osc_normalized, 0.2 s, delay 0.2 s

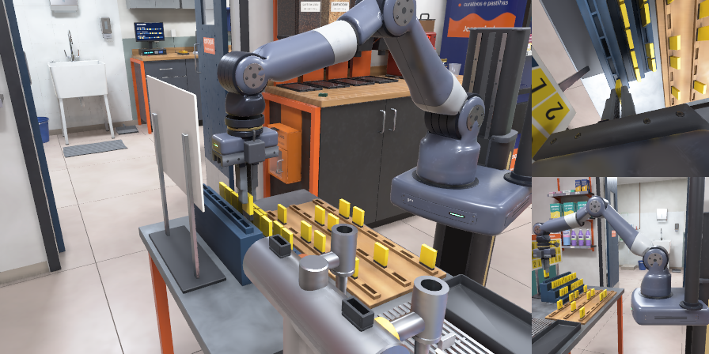R 645 -126 976, -1 0 -100, -97 26 1, 7. Base. Camera 1112 414 1281, -65 -68 -35, -72 69 -1

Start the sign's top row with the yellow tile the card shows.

[0.003, -0.004, -0.004, 0.000, 0.000, 0.000, 1.00, 0.000, 0.000, 0.000]
